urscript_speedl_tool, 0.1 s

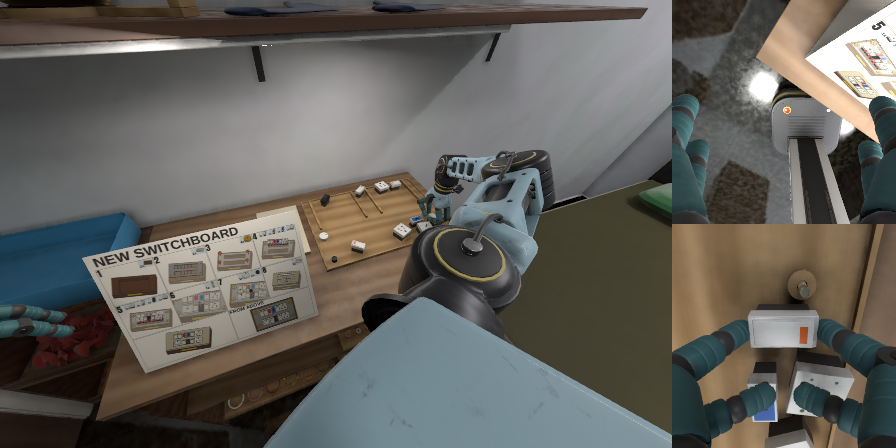R 350 582 592, 0 100 0, 37 0 -93, 41, tips 19 -29 131, 19 28 131, -19 14 109, -19 -13 109. L -466 354 76, 0 100 0, 58 0 81, 112, tips 19 66 131, 19 -66 131, -19 -66 131, -19 66 131. Base. Head -54 46. Camera 625, 0 72 70, 100 0 0

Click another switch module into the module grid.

speedl(in_tool([-0.031, -0.009, -0.129, 0.00, 0.00, 0.00]), a=5) # right
rq_move(195) # right
set_thumb([0.000, 0.000, 0.000]) # right
set_index([0.000, 0.000, 0.000]) # right
set_middle([0.000, 0.000, 0.000]) # right
set_ring([0.000, 0.000, 0.000]) # right
speedl(in_tool([0.000, 0.000, 0.000, 0.00, 0.00, 0.00]), a=5) # left
rq_move(0) # left
set_thumb([0.000, 0.000, 0.000]) # left
set_index([0.000, 0.000, 0.000]) # left
set_middle([0.000, 0.000, 0.000]) # left
set_ring([0.000, 0.000, 0.000]) # left
set_base([0.000, 0.000, 0.00])
set_head([0.00, 0.00])
